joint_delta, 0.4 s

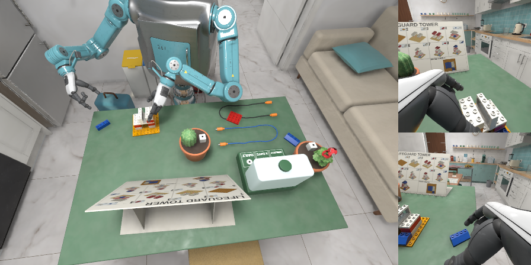R joints 13 43 11 114 76 -77 22, 453 -285 110, -6 61 -79, 99 11 1, 53, tips 15 1 125, 15 93 126, 6 44 74. L joints 50 21 -66 130 6 -95 112, 443 -12 106, 25 -58 -77, -92 -39 -1, 69, tips 15 11 123, 15 -102 125, 6 -43 74. Torso joints 317. Base. Camera 892 322 756, -51 -11 -85, -24 97 1

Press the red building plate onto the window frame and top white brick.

R500500500500500500500499t500500500i500500500m500500500 L509494510506512484495492t500490501i500506500m500500499 B500500500
